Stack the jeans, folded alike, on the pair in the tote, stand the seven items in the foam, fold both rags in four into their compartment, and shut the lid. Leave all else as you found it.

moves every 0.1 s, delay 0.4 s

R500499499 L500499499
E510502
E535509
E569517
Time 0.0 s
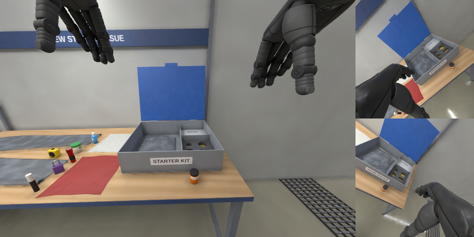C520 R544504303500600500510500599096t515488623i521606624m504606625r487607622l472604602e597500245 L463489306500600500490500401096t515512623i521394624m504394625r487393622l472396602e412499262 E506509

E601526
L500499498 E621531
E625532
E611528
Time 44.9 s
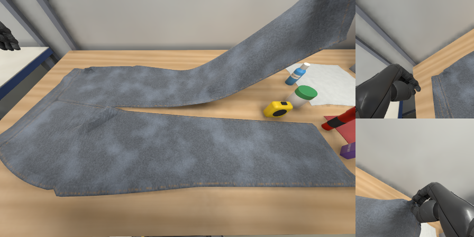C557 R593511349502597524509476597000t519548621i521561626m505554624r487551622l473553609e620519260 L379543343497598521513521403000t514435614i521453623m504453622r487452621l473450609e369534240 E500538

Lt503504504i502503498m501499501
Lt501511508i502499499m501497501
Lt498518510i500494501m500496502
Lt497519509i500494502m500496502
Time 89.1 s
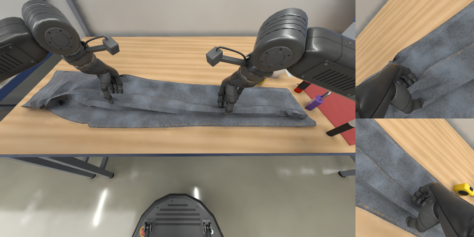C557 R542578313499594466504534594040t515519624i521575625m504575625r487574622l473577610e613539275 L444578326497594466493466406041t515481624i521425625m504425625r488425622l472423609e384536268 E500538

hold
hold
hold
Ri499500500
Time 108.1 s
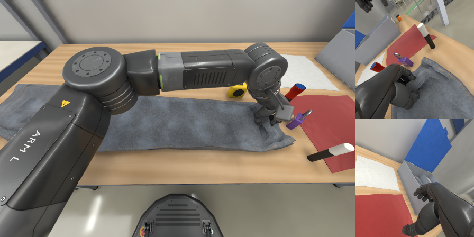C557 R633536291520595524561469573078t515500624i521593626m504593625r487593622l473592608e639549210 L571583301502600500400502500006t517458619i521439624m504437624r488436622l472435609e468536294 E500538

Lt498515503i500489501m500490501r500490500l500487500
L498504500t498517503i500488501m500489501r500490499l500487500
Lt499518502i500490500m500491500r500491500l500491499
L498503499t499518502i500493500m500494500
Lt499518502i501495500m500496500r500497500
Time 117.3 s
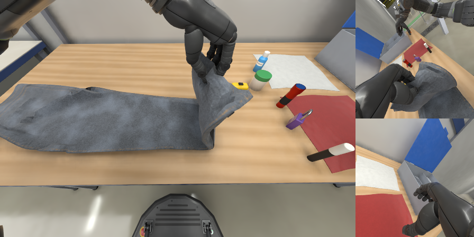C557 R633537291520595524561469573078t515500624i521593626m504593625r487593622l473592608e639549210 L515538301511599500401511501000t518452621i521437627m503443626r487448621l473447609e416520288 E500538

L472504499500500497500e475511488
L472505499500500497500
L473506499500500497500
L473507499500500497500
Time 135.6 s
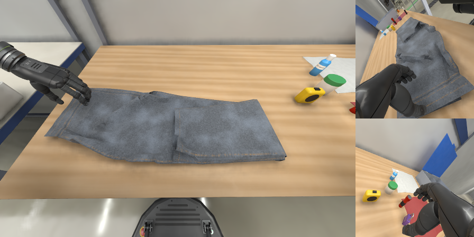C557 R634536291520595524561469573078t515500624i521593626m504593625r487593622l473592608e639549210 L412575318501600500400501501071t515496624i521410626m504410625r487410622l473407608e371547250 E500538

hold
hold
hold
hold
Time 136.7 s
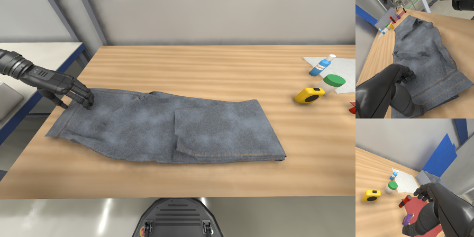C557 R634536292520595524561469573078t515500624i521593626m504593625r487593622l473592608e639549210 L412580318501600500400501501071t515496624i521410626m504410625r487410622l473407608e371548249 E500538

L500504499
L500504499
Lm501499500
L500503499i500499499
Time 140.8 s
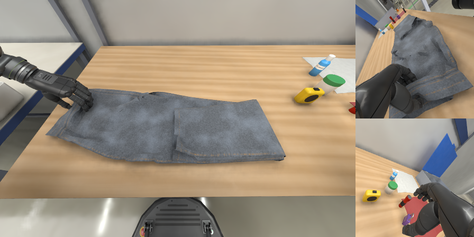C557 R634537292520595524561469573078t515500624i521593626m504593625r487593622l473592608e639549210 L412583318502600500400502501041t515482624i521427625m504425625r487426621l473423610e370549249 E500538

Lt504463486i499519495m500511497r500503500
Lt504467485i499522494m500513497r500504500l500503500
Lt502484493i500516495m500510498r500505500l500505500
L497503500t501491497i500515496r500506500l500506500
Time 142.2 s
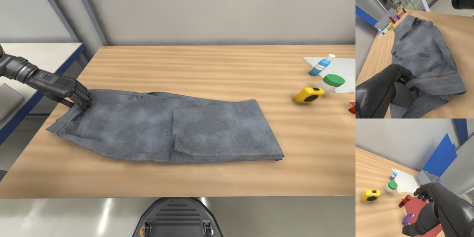C557 R634537292520595524561469573078t515500624i521593626m504593625r487593622l473592608e639549210 L412583318502600500400502501005t517455619i520436625m504434624r487436622l473437610e370549249 E500538

Li504527489
Lr501505500l500502500
L497504499t504470481m501514495
Li499528488r500504499l500502500
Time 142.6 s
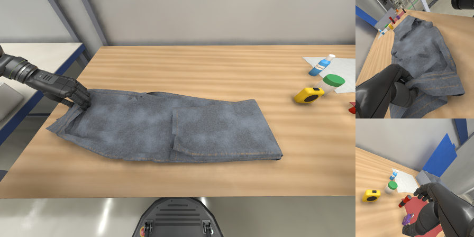C557 R634537292520595524561469573078t515500624i521593626m504593625r487593622l473592608e639549210 L412583318502600500400502502003t515454619i516437625m503436624r487438622l473438610e370549249 E500538

Lt504470480m501514494r500504499
Lt504469480i499529488m501515494l500502500
L497504499r500504499
Lt504469479r500504499
Lt504468479i498529487m501516494r500504499l500501499
Lr500504499
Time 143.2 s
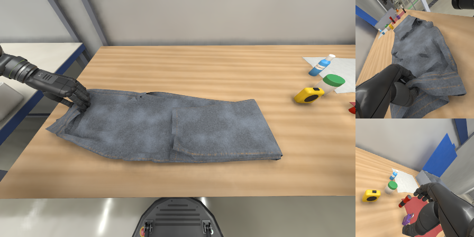C557 R634537292520595524561469573078t515500624i521593626m504593625r487593622l473592608e639549210 L412583318502600500400502501001t518453619i521437625m504437625r487440623l473441610e370549249 E500538

hold
Lt504467478i498530487m500516493r500504499l500501500
L497504498
L498501498
L499497499i499530486m501516493r501504499l500501500
L501490500t505466477i500531486
L503484499500499501500m501516493
L505478499500499502500r500504499
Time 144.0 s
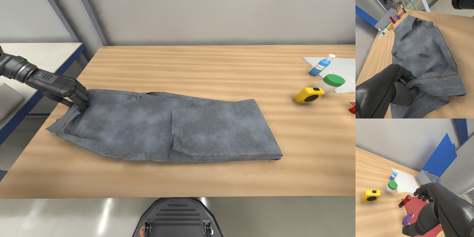C557 R634537292520595524561469573078t515500624i521593626m504593625r487593622l473592608e639549210 L412582318502600500400502501001t517454620i520437626m504438625r487442623l473443609e370549249 E500538

L507475498m500516493l500501500
L509475499
L510476499500499501500
L511476499t504465477
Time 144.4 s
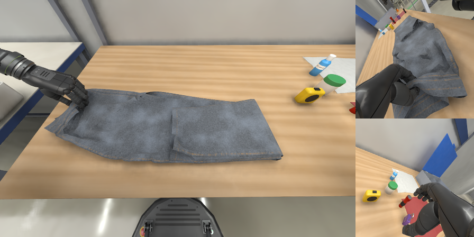C557 R634536292520595524561469573078t515500624i521593626m504593625r487593622l473592608e639549210 L413579318501600500400501501001t518454620i521437626m505439626r487443623l473444609e371548249 E500538

L511476498500500502500i498532485l500501500
L513476498
L514477499t504465476m501516492r501503499
L514478499500500501500
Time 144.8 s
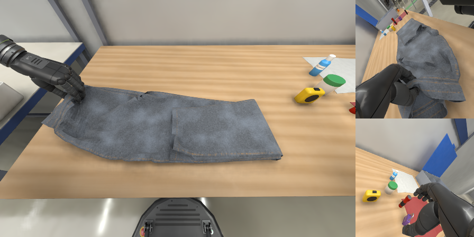C557 R634536292520595524561469573078t515500624i521593626m504593625r487593622l473592608e639549210 L417570317499600500400499500000t518454620i521437626m504440626r487445623l473445609e372545252 E500538

L515478498e506488509
L516478498500500501500
L517478498500500501500
L517478498500500501500
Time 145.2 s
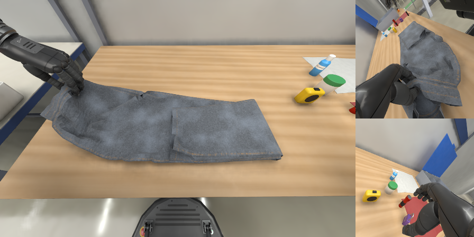C557 R634536292520595524561469573078t515500624i521593626m504593625r487593622l473592608e639549210 L422560317498600500400498500000t519453621i522437626m503440626r487445622l473446609e374542256 E500538

L517479498500500501500
L517481498500500501500
L517482498
L518483498500500501500
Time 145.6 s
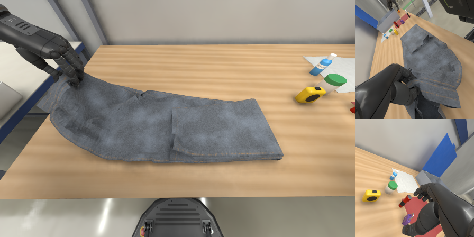C557 R634536291520595524561469573078t515500624i521593626m504593625r487593622l473592608e639549210 L428551316496600499400496500000t519453621i522437626m502441625r488446622l473446609e377538259 E500538

L518483499500499502500
L519484499
L520484498501500501500
L521484498501500501500e511486508
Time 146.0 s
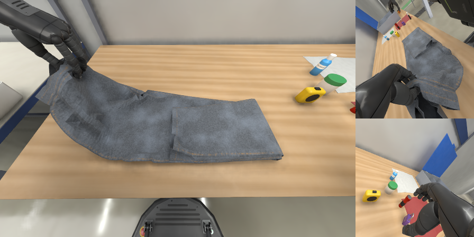C557 R634536291520595524561469573078t515500624i521593626m504593625r487593622l473592608e639549210 L435544316495600499400495500000t519453621i522437626m502442625r488447622l473446609e380534264 E500538

L521485498e513487510
L522485498500500501500e514489511
L522487498e515490512
L522488499500500501500e514487510
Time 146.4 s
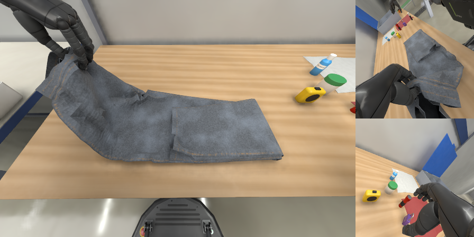C557 R634536291520595524561469573078t515500624i521593626m504593625r487593622l473592608e639549210 L443538316492600499400492500000t519453621i522437626m502442625r488447622l473446609e385530268 E500538

L522487499500500501500e515488509
L520488498500500501500
L518491498500500501500
L513493499
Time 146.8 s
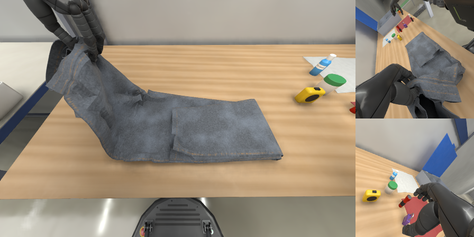C557 R634536291520595524561469573078t515500624i521593626m504593625r487593622l473592608e639549210 L452532315491600499400491500000t519453621i522437626m502442625r488447622l473446609e390525272 E500538

L508495499
hold
hold
hold
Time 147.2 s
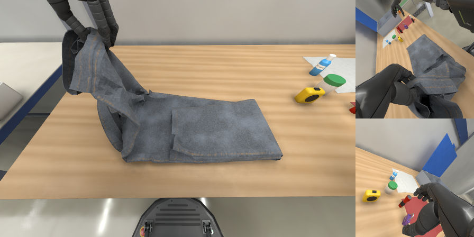C557 R634536291520595524561469573078t515500624i521593626m504593625r487593622l473592608e639549210 L461528315489599499401489500000t519453621i522437626m502442625r488447622l473446609e396521276 E500538

L500499499
hold
hold
hold
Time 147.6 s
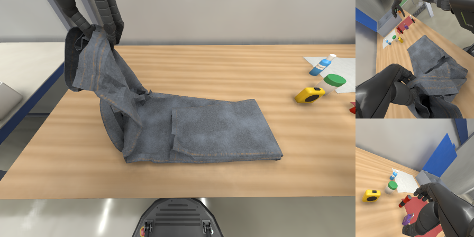C557 R634536291520595524561469573078t515500624i521593626m504593625r487593622l473592608e639549210 L463527315489599499401489500000t519453621i522437626m502442625r488447622l473446609e397520276 E500538

hold
hold
hold
B500499500
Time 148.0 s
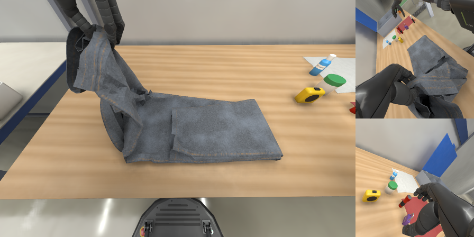C557 R634536291520595524561469573078t515500624i521593626m504593625r487593622l473592608e639549210 L463528315489599499401489500000t519453621i522437626m502442625r488447622l473446609e398520277 E500538

B500491500
B500478500
B499464501
B499452500
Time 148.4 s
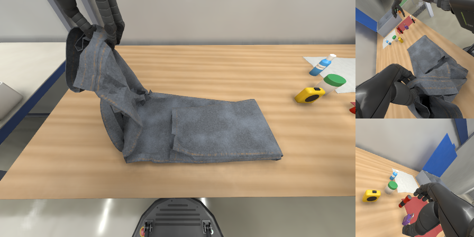C557 R634536291520595524561469573078t515500624i521593626m504593625r487593622l473592608e639549210 L463528315489599499401489500000t519453621i522437626m502442625r488447622l473446609e398520277 E500538

B499444500
B499442500
B499445501
B499452500
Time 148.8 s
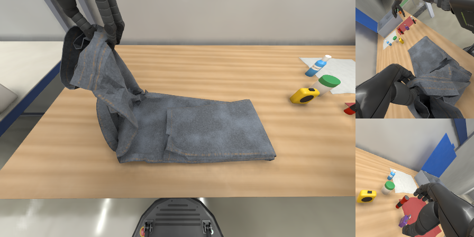C557 R634536291521595524561469573078t515500624i521593626m504593625r487593622l473592608e641549209 L464528315490599499401490500000t519453621i522437626m502442625r488447622l473446609e399520277 E500538

L495499499500500500500 B499462500
B499477500
B500491500
hold
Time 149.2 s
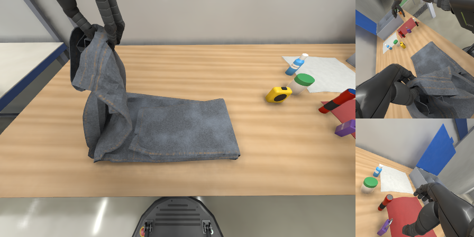C557 R633537291520595524562469573078t515500624i521593626m504593625r487593622l473592608e638549210 L463527315489599499401489500000t519453621i522437626m502442625r488447622l473446609e397520277 E500538

hold
hold
hold
hold
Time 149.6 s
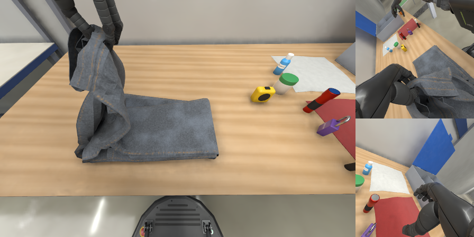C557 R633537291520595524561469573078t515500624i521593626m504593625r487593622l473592608e638548210 L462527315488599499401488500000t519453621i522437626m502442625r488447622l473446609e395521276 E500538

hold
hold
hold
L500499499
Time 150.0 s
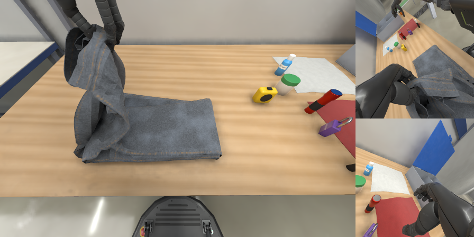C557 R634536291520595524561469572078t515500624i521593626m504593625r487593622l473592608e639549210 L463528315489599499401489500000t519453621i522437626m502442625r488447622l473446609e398520277 E500538

L503499498
L507500498500500501500
L512501498500500502500
L516502498500500503500
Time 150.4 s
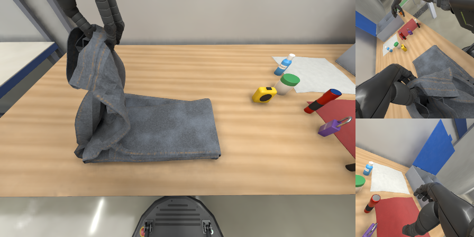C557 R634536291520595524561469573078t515500624i521593626m504593625r487593622l473592608e639549210 L463528315489599499401489500000t519453621i522437626m502442625r488447622l473446609e398520277 E500538

L520503498501501503500
L522505498501501503500
L522506497501501503500
L522507497500500503500
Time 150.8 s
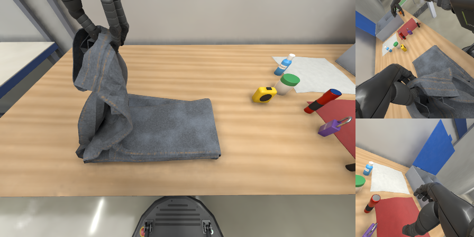C557 R634536291520595524561469573078t515500624i521593626m504593625r487593622l473592608e639549210 L466528315487599499401487500000t519453621i522437626m502442625r488447622l473446609e399520278 E500538

L521508498500500503500e513495505
L521509498500500503500e515494506
L520508498501500503500
L520509498501500502500
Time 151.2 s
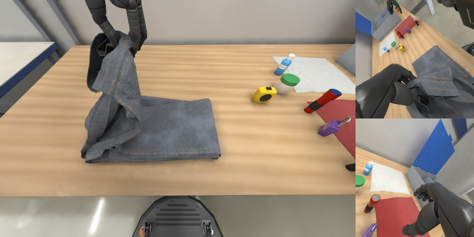C557 R634536291520595524561469573078t515500624i521593626m504593625r487593622l473592608e639549210 L475531315483599500401483501000t519453621i522437626m502442625r488447622l473446609e405519281 E500538

L519511498500500502500
L518513498500500502500
L518514498500500502500
L518515498500500502500
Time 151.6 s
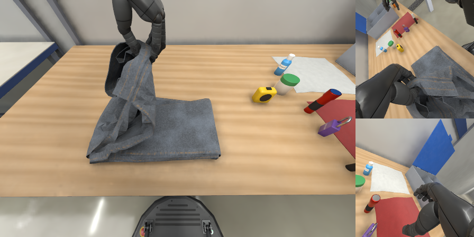C557 R633536291520595524561469573078t515500624i521593626m504593625r487593622l473592608e639549210 L482534314479598500402479501000t519453621i522437626m502442625r488447622l473446609e410517283 E500538

L518515498500500503500
L517516498
L516516498500500502500
L516517498500500502500
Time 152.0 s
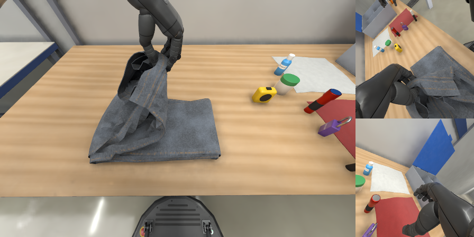C557 R633536291520595524561469573078t515500624i521593626m504593625r487593622l473592608e639549210 L490539314476597500403476501000t519453621i522437626m502442625r488447622l473446609e416518286 E500538

L516516498501500503500e515501505
L515516498l500501500e515501505
L514516498500500502500e512503504
L514517498500500502500e514504505
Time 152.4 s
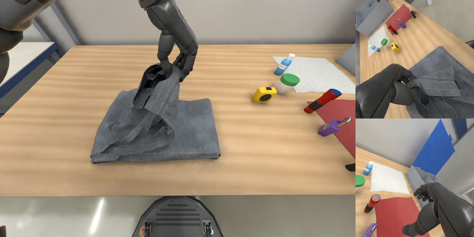C557 R633536291520595524561469573078t515500624i521593626m504593625r487593622l473592608e639549210 L498547313472596500404472501000t519453621i522437626m502442625r488447622l473446609e421520289 E500538

L513518498500500502500
L513518498500500502500
L513519498500500502500
L513518498500500502500
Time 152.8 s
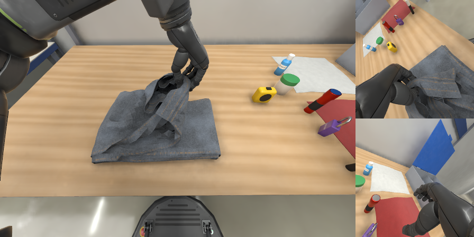C557 R633536291520595524561469573078t515500624i521593626m504593625r487593622l473592608e639549210 L505555313468595501405468501000t519453621i522437626m502442625r488448622l473446609e426521291 E500538

L511516499500500502500
L508514499
L505511499501500501500
L504507498
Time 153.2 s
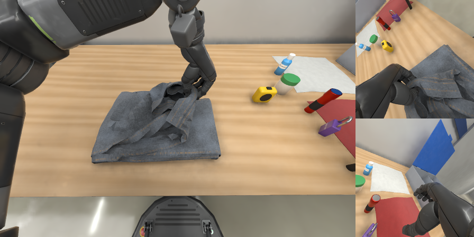C557 R633536291520595524561469573078t515500624i521593626m504593625r487593622l473592608e639548210 L510561313466594500406466501000t519453621i522437626m502442625r488448622l473447609e432523293 E500538

hold
hold
hold
hold
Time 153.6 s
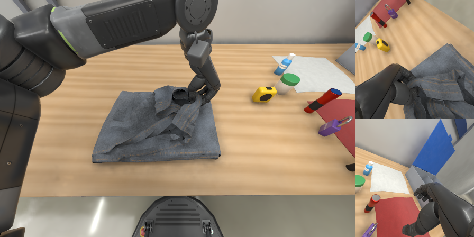C557 R633536291520595524561469573078t515500624i521593626m504593625r487593622l473592608e639549210 L514569312463593501407463501000t519453621i522437626m502442625r488448622l473447609e436526294 E500538

hold
hold
L499498499
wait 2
L499499499500500498500t502469480i498529487m502512494r500499500l499498501
L499499499499500497500t499490494i498514494m502501497r499490501l499491501
L499499499499500496500t497517503i500496499m502488500r500485500l499484501
L500498499500500495500t497527504i501489499m501484500r500483500l500481500
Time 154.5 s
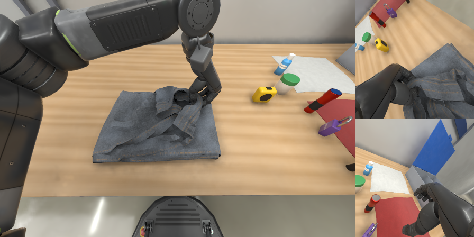C557 R633536291520595524561469573078t515500624i521593626m504593625r487593622l473592608e639549210 L515570312463593501407463501000t519453621i522437626m502442625r488448622l473447609e436526294 E500538

L500499499500500495500t496530504i501488499m501485500e493501499
L500499499500500495500t498520501i500490499m500492500r500491500l501491499
L499499499500500495500t499506500i500497500m500498500
L499499499500500495500t500499500m500501500
